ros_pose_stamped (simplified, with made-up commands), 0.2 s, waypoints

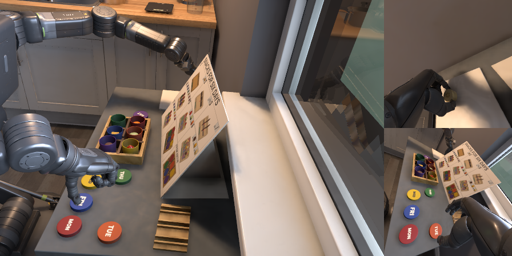R 442 -346 141, 0 0 -100, 64 77 0, 62, tips 15 8 124, 24 85 126, 6 85 126, -10 40 66, -21 39 59. L 725 315 32, 0 0 -100, -98 -20 0, 16, tips 15 -24 125, 15 -67 125, 6 -44 67, -10 -41 59, -22 -40 54. Base. Camera 597 -821 641, 8 82 -56, 100 -5 8
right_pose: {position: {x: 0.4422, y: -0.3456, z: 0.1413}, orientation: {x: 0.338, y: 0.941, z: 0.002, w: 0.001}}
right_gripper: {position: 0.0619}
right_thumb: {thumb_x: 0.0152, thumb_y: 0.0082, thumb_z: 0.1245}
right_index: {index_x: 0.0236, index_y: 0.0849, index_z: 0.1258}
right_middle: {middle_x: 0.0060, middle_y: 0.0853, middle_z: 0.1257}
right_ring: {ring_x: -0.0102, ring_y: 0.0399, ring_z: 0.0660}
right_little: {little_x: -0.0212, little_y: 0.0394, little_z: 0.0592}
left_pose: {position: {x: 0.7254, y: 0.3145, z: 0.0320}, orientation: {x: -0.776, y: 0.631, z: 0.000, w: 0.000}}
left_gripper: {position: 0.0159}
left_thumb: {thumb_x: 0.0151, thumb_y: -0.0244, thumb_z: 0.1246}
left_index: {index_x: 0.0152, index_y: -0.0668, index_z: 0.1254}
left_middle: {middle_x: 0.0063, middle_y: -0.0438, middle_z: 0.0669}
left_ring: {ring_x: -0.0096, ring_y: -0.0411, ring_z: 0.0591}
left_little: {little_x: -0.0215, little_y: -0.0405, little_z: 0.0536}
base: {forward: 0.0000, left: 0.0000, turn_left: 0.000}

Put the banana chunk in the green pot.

right_pose: {position: {x: 0.4421, y: -0.3457, z: 0.1415}, orientation: {x: 0.338, y: 0.941, z: 0.002, w: 0.001}}
right_thumb: {thumb_x: 0.0153, thumb_y: 0.0074, thumb_z: 0.1245}
right_index: {index_x: 0.0236, index_y: 0.0854, index_z: 0.1257}
right_middle: {middle_x: 0.0060, middle_y: 0.0854, middle_z: 0.1257}
right_ring: {ring_x: -0.0103, ring_y: 0.0399, ring_z: 0.0659}
right_little: {little_x: -0.0216, little_y: 0.0394, little_z: 0.0585}
left_pose: {position: {x: 0.7145, y: 0.3074, z: 0.0493}, orientation: {x: -0.777, y: 0.629, z: 0.000, w: 0.000}}
left_gripper: {position: 0.0012}
left_thumb: {thumb_x: 0.0150, thumb_y: -0.0302, thumb_z: 0.1237}
left_index: {index_x: 0.0159, index_y: -0.0612, index_z: 0.1241}
left_middle: {middle_x: 0.0062, middle_y: -0.0438, middle_z: 0.0667}
left_ring: {ring_x: -0.0096, ring_y: -0.0413, ring_z: 0.0589}
left_little: {little_x: -0.0213, little_y: -0.0406, little_z: 0.0534}
base: {forward: 0.0000, left: 0.0001, turn_left: 0.000}
